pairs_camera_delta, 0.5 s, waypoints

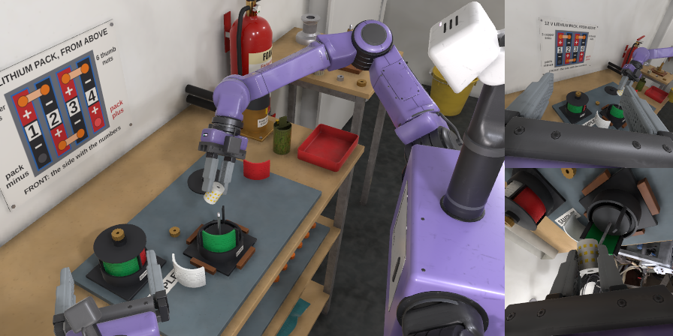R -82 43 1040, -19 98 -4, 80 18 58, 27. L -180 133 605, -28 -55 79, 96 -17 22, 94. Base. Camera 849, 0 -78 -63

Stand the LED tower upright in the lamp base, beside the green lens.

R: position x=+7 y=+7 z=-26 rotation rx=-3.2 ry=+26.1 rz=-2.3 grip=-10 | L: position x=+0 y=+0 z=+0 | base forward=+0 left=+0 turn_left=+0.0
